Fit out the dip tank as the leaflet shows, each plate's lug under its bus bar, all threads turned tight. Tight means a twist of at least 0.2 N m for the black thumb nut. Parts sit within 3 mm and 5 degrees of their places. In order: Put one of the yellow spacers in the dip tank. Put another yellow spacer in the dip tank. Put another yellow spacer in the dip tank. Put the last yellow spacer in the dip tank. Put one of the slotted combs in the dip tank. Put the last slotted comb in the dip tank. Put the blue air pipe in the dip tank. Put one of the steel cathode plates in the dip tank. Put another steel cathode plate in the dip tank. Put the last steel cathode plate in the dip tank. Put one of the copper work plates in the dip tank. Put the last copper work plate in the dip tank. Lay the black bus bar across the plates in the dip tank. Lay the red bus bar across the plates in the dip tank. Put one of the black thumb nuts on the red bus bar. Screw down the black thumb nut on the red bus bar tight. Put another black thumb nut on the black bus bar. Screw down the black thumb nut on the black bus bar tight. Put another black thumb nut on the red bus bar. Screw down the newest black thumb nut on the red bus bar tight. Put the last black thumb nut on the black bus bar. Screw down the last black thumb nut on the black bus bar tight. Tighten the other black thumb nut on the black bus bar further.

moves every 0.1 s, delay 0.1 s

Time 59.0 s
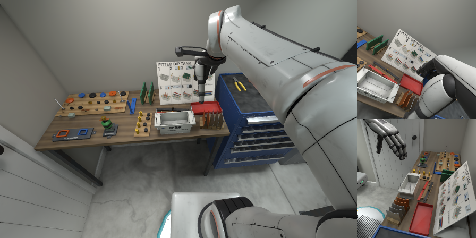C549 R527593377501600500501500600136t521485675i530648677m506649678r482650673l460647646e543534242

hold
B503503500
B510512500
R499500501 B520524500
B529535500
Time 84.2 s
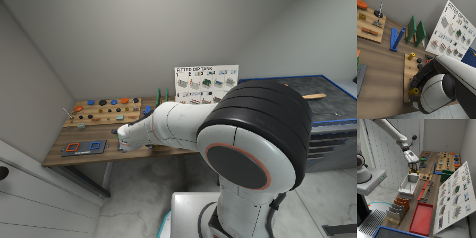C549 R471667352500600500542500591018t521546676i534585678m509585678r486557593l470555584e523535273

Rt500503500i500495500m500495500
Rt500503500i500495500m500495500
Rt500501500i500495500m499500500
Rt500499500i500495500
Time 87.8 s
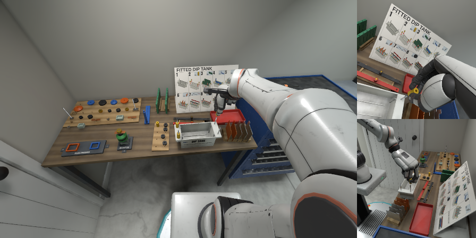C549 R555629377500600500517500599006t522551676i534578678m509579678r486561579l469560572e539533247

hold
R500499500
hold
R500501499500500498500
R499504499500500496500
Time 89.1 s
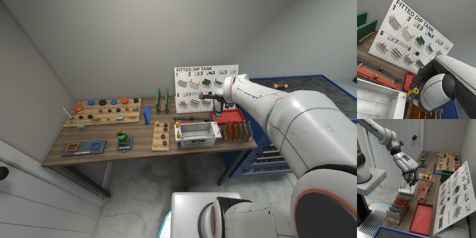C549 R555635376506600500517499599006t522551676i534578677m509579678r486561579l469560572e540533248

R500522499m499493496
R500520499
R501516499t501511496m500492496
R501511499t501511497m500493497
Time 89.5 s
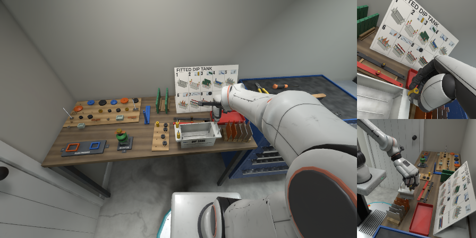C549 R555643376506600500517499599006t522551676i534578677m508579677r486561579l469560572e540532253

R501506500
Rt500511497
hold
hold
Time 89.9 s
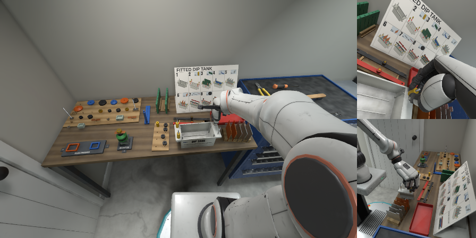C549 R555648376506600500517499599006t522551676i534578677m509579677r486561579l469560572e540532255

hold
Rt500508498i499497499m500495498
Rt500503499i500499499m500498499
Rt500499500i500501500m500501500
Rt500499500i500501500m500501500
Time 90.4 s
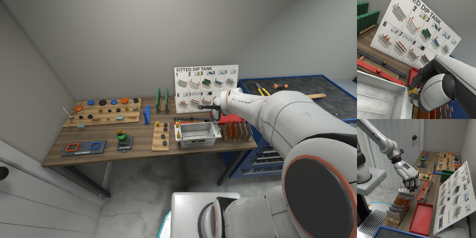C549 R555648376506600500517499599007t522550676i534578677m509579678r486561579l469560572e540532254

Rt500498500i500502500m500502500
Rt500498500i500503500m500502500
Rt500494500i500508500m500508500r500499502l500499502
Rt500491500i500512500m500511500
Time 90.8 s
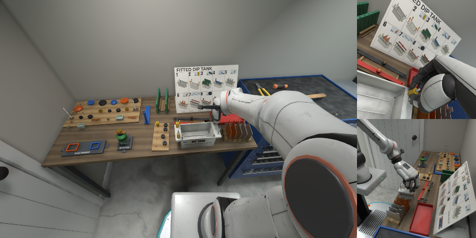C549 R555648376506600500517499599013t522548676i534581677m509582678r486561579l469560572e540532254

Rt500494500r500497509l501497507
Rm500505500r500498506l502496506
Ri500502501l501498507
Rr500498505l501499505
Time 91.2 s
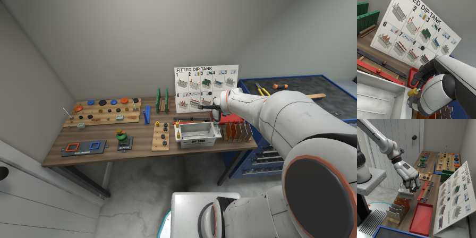C549 R555648376506600500517499599030t521541676i534592677m509592678r486558587l470556579e540532254

R500498499l500501504
R500491499l501500503
R500482500r500500503
R500475500r500501502
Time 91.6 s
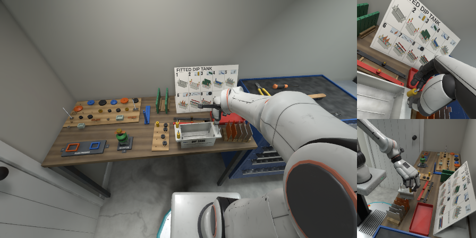C549 R555646376506600500517499599031t521541676i534593678m509592678r486556591l469556583e540532253

R500472500r500501502l500500501
R496478502500498501500
R491485505500495501500
R481496510499491500500
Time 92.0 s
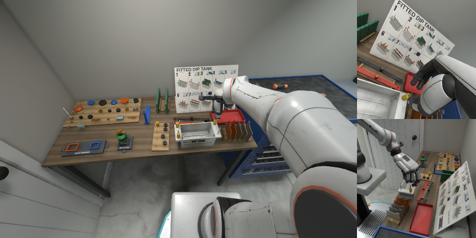C549 R554635377505600501515498599031t521541676i534593678m509592678r486557593l470556585e540533249

R471503516500487500500
R459509520500481501500
R450511521500477502500
R444514519500474502500
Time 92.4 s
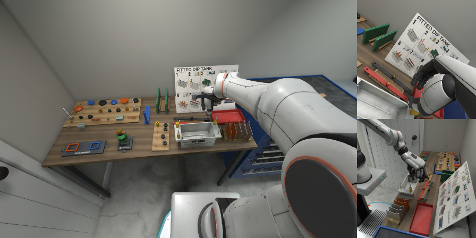C549 R542636383505600501496499600031t521541676i534593678m509592678r486557594l470556585e541532255

R443516516500473503500
R442517511500474503500
R441518507500474503500
R440518501500474503500
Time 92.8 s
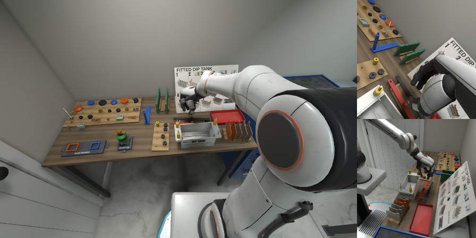C549 R517643391504600501458501591031t521541676i534593678m509592678r486557594l470556585e540533270

R440519498500474503500
R441520496500474503500
R443520495499475503500
R451518494499479503500
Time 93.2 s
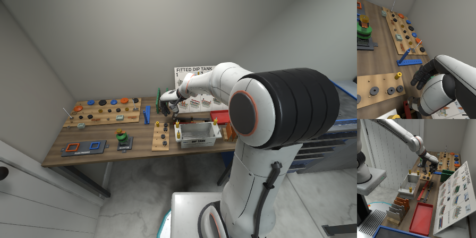C549 R488652391503600501423502563031t521541676i534593678m509592678r486557594l470556585e536536284

R459515495500483503500
R472510496500488503500
R484507498500492502500
R493503498
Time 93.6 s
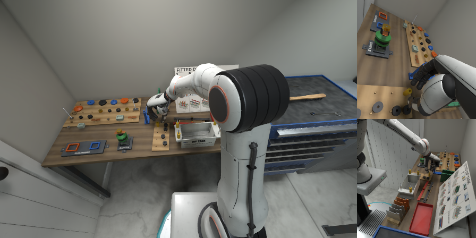C549 R472658389501600500410501544031t521541676i534593678m509592678r486557594l470556585e530540295

hold
hold
hold
hold
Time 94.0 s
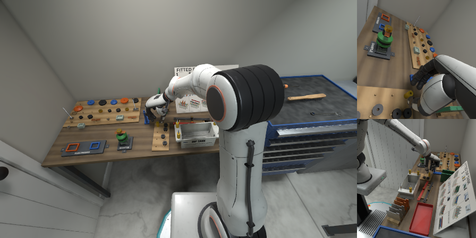C549 R471659389500600500409500542031t521541676i534593678m509592678r486557594l470556585e529541296

hold
hold
R502498499
hold
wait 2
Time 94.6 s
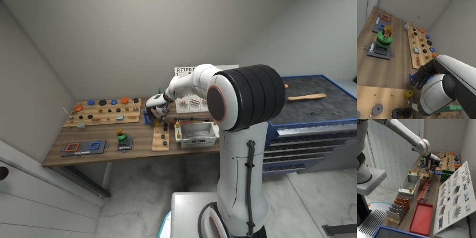C549 R471659389500600500409500542031t521541676i534593678m509592678r486557594l470556585e529541296

R500504499
R499510499
R500513499
R500513499
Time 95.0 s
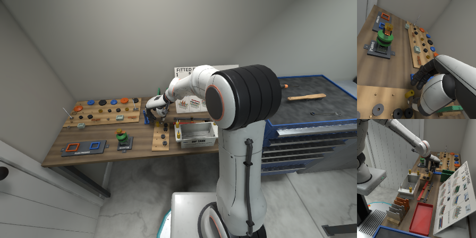C549 R471662389500600500409500542031t521541676i534593678m509592678r486557594l470556585e529542297

R501512499
R501509499t500502500i500496500m500497500
R501505499t500504500i500494500m500495500
Ri500494499
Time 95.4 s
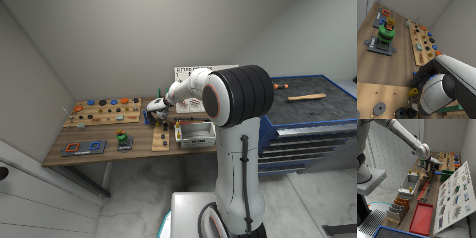C549 R471667390500600500409500542028t522541676i534591678m509591678r486557594l470556585e528543300

Rt500503500i499494499m500495500
Rt500503500i500494500m500495500
Rt500503500i500496500m500495500
Rt500503500i500496500m500495500
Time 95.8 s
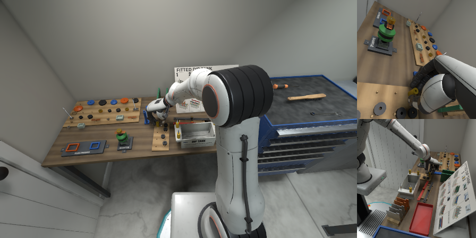C549 R471667389500600500409500542017t522546676i534583678m509584678r486557594l470556585e528543300

Rt500503500i500495500m500495500
Rt499503500m500495500
Rt499504500i500495500m500495500
Rt500499500m500499500
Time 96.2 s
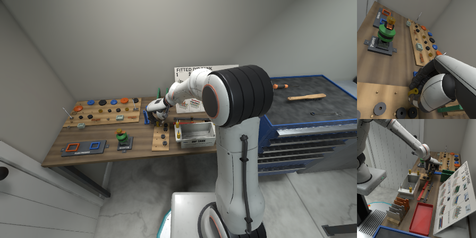C549 R471667389500600500409500542009t521548677i534579678m509579678r486557594l470556585e528543300

Rt501506498i499497499m500497498r500501499l501500499
Rt501514496i498495498m500494497r500500496l501500496
Rt502520494i498493497m499492496
R501497499t501515495i498493497m499494496r500500496l501501496
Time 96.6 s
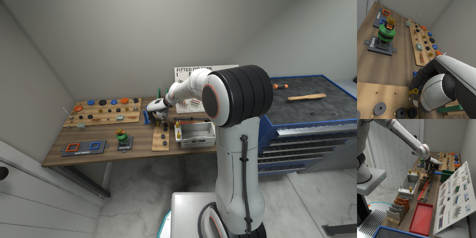C549 R471667389500600500409500542006t522550676i534577678m509578678r486557591l470556582e528543300

R501489499t501515496i498492497m499492497r500500496l501501496
R503481499t501514496i498491497m500492497r500500496
R511477499500503500500t501511497i499493498m500494498r500501496l500501497
R521476499500507500500m500494497r499501496l500501497
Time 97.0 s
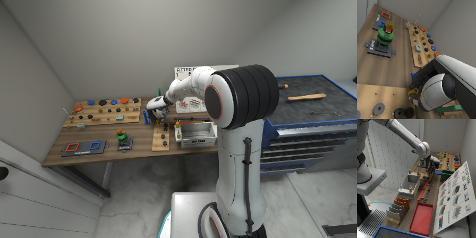C549 R471663389500600500409500542006t522551676i534578678m508578678r486557587l470557578e529542298

R534474499500512500500t501513496i498493497m500493497r499501496l500501497
R545471499500516500500t501515495i498492496m500492496r499501496l500501497
R552470498499517500500t501517495i498491497l500501497
R556470496499517499500m499491496r500502498
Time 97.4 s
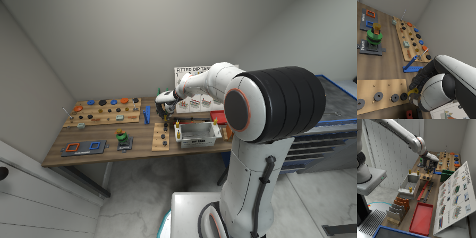C549 R487651389499600501420499560006t522550676i534577678m509578678r486558582l469558574e535537287

R557472491500516499500
R558474486500514498500t501517494i497491496r500502499
R558477481499511498500
R558480478499508498500
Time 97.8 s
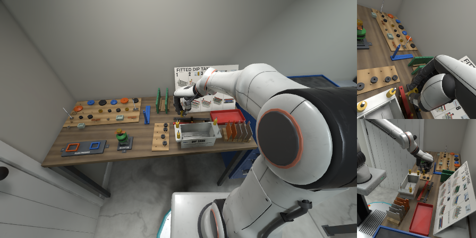C549 R512639385499600501435499576005t522551676i534577678m509577678r486560580l469559573e540533271

R556484474499505498500
R555487470499503499500
R555489467499502499500
R554490467
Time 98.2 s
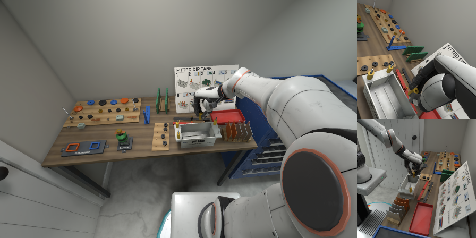C549 R533633374499600502441498581005t522551676i533577678m509577678r486560580l469559573e540532255

R548491470
R540493475
R527498483
R516501490
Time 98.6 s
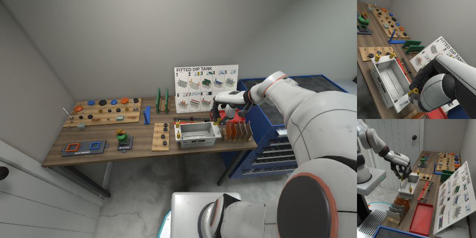C549 R554629361499600502442498582005t522551676i533577678m509577678r486560580l469559573e536533248

R507502496498500499500
hold
R500500500499500499500
hold
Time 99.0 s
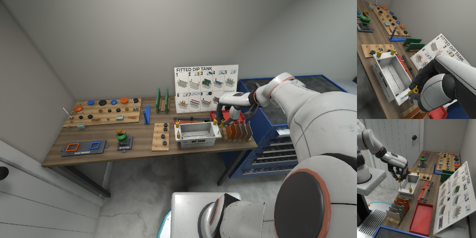C549 R557629359500600501442499582005t522551676i533577678m509577678r486560580l469559573e535533248

hold
R500502500501500500500
R499505500503500500500
R499506500
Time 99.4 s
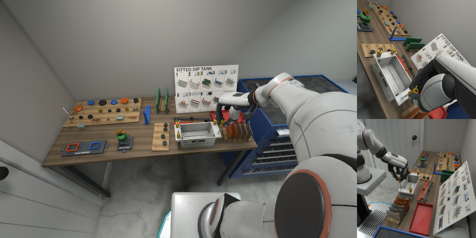C549 R557630359500600501442499582005t522551676i533577678m509577678r486560580l469559573e535533248

R500506500
R500506499
R500507499
R500509500
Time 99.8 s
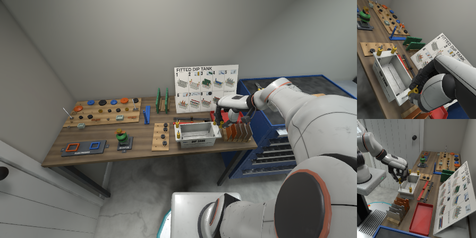C549 R557633359500600503442498582005t522551676i533577678m509577678r486560580l469559573e535533248

R500512500
R501518500t500517495i498491497r499501499
R501522499
R500522499
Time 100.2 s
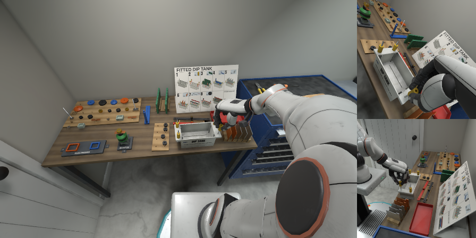C549 R557640359500600502442498582005t522551676i533577678m509577678r486560580l469559573e536532251

R500519499
R500514500
R501508500
R500504499
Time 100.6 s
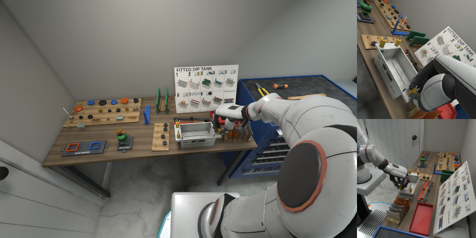C549 R557647359500600503442498582005t522551676i534577678m509578678r485560579l469559573e538532255

R500501499
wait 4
R500500500
hold
hold
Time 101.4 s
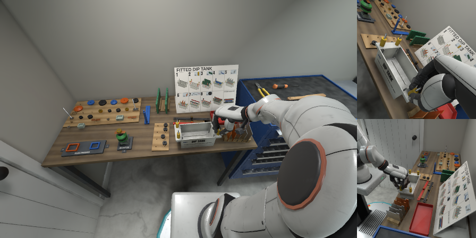C549 R557648359500600503442498582005t522551676i534577678m509578678r485560579l469559573e539532255

R500500500t500509498i499496499m500495498
Rt501500500i500499500m500499500l500500501
Rt500499500i500501500m500501500l500500501
Rt500499500i500502500m500502500l501500500
Rt500499500i500503500m500503500l501500500
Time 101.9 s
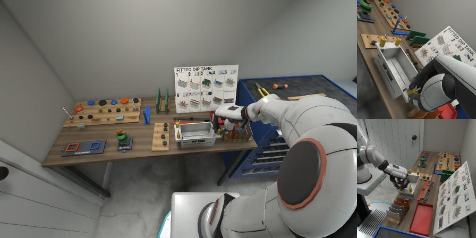C549 R557648359500600503442498582009t522548677i534578678m509579678r485561579l468559573e539532255

Rt500498500i500503500m500503500
Rt500491499i500513500m500512499r500498505l500499502
Rt500490499m500513499l501497507
Rt500494500m500510500r501496506l501498505
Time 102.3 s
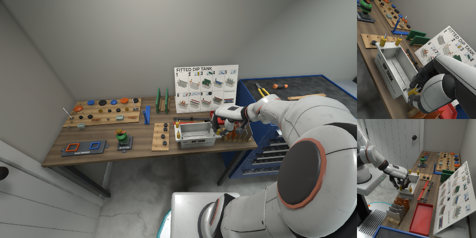C549 R557648359500600503442498582022t522544676i534587678m509587678r485559582l468558574e539532255

Rr500499507l502497505
Rl501498504
Rr500500506
R500495500m500499500r500500503l501500503
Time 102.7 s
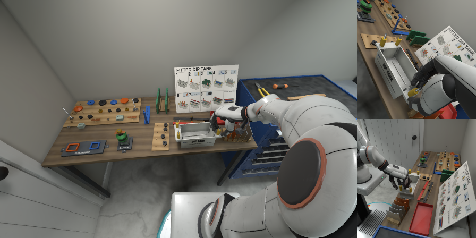C549 R557648359500600503442498582032t522540677i534593679m509593678r486557590l470555581e539532255

R500487500r500500503
R500479499r500500502l501501502
R500474499
R499471501500499501500t500501500i500498500l500501501
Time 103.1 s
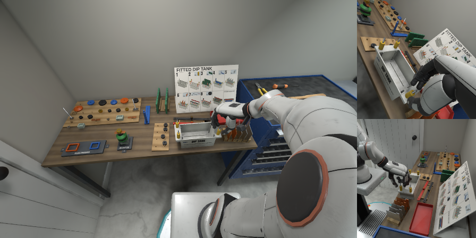C549 R556643359500600503442498582032t522540677i534593679m509592678r486557593l470555584e537532252

R496472504500498501500t500505499i500496499m500497499r500500499
R491478509499494500500t500502500m500497500r500500501
R483488516499489500500t500503499i500497499m500498499r500501500
R475497525499483500500t500508498i499495499m500497499r500501497l500500498
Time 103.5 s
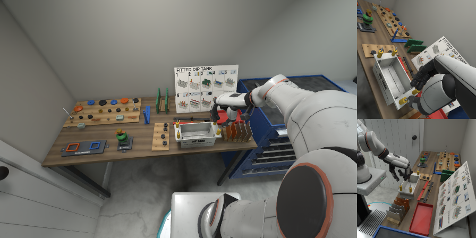C549 R553631362500600503437498578026t522543676i534589678m509590678r486557594l470556584e536533250

R467502532499478500500t499499500i500501500m500501500r499500500l501500500
R460505537499474501500t500504500i500499500m500497500r500500499l500500499
R456506540500472501500t500497502i500502501m500500501r500499502l500500501
R455506541500473501500t500502500i500499500m500499500r501500500
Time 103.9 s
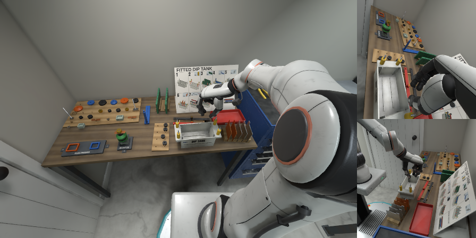C549 R538632376500600500414500551021t522546676i534588677m509588677r486557593l470556584e543532267

R454506540500476501500t500498501i500501501m500501501r500500501
R453507539501480501500
R452508537501483501500i500501500
R451508536501486501500
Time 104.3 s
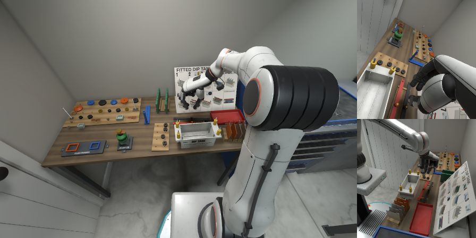C549 R518635394501600499402501519023t521544677i534589678m509589678r486557593l469556584e544539292

R451509535501490501500
R451510534501493501500
R450510533501496501500
R450510533502498501500
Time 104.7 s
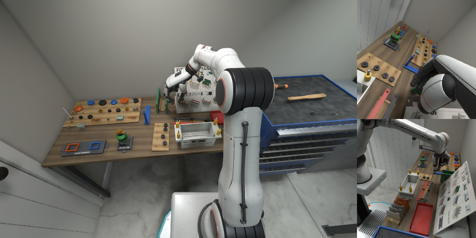C549 R497639409502600498400502504023t521544677i534589678m509589678r486557594l469556584e538550312

R450510533502499502500
R453510531502499502500
R458509528
R468507521
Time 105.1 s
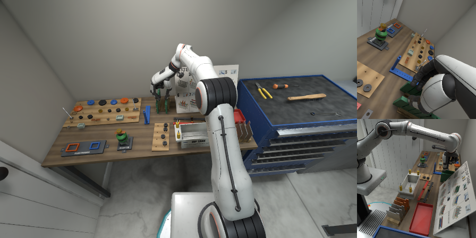C549 R476644423502600498400502501023t521544677i534589678m509589678r486557594l469556584e528565327

R480505513502500501500
R490502507
R497500503
hold
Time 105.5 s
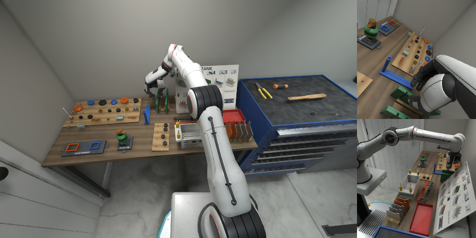C549 R468646429502600499400502501023t521544677i534589678m509589678r486557594l469556584e523577334

hold
hold
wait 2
R502498499
hold
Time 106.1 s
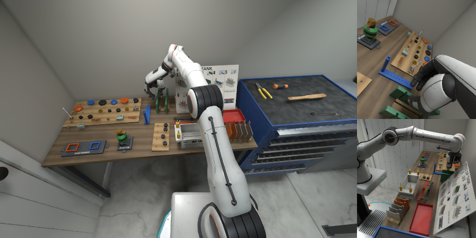C549 R468646429501600500400501501023t521544677i534589678m509589678r486557594l469556584e523576333

hold
hold
R501504499500500501500
R502510498
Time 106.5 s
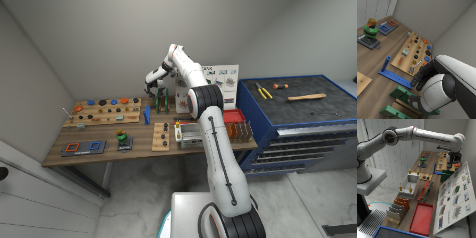C549 R468646429501600500400501501023t521544677i534589678m509589678r486557594l469556584e524576333

R503513498
R502512499
R501511499
R501509499
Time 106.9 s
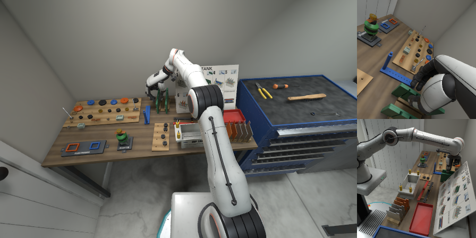C549 R468652429500600500400500501023t521544677i534589678m509589678r486557594l469556584e524576334

R501504499
hold
hold
Rt500504499i500498500m500496499
Rt500506499i500496500m500494499
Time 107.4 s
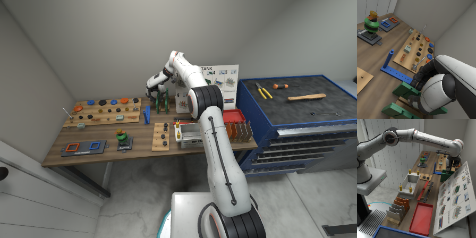C549 R468654429500600500400500501023t521544677i534589678m509589678r486557594l469556584e524577334

Rt500506500i500496500
Ri500496500m500496500
Rt500503500i500496500m500496500
Rt500504500i500495500m500496500
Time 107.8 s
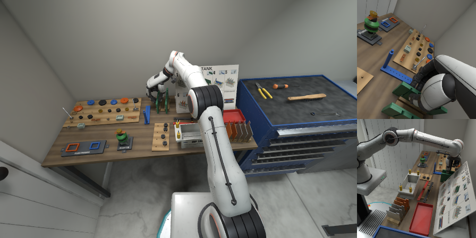C549 R468654429500600500400500501012t522550677i534585678m509583677r486557594l469556584e524577334

Rt500505500i500495500m500499500
Rt499500500i500495500m500501500
Rt500506498i499498499m500497499
Rt501518494i498492497m499491496r500500497l501500497
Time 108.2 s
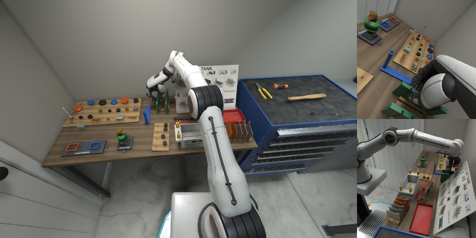C549 R468654429500600500400500501008t522551677i534580679m509582678r486557594l469556584e524577334

Rt503530489i497488495m499486494r500500496l501501496
Rt504532487i497485494m499485493r500500496
R501497499t504532487r500500496l501501496
R501490499i497484494r500500496
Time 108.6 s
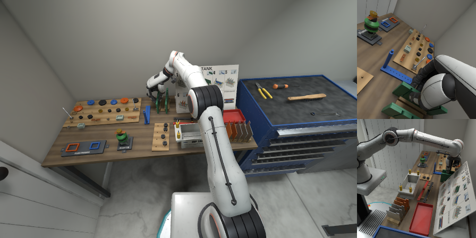C549 R468654429500600500400500501005t521554676i533580678m509580678r486557590l470557581e524577334

R501482499m499484493r500501496l501501497
R501477499r500501496l500501497
R501479499
R501488498r499501496l500501497
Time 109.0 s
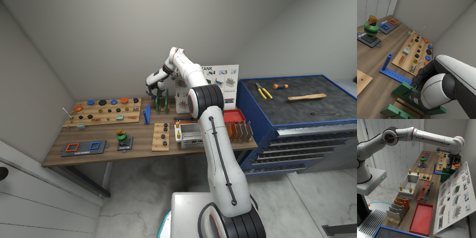C549 R468648429500600500400500501005t522554676i533580678m510580678r486558585l470558577e524576333

hold
Rr500501497l500501497
Rr500502498
R501496499
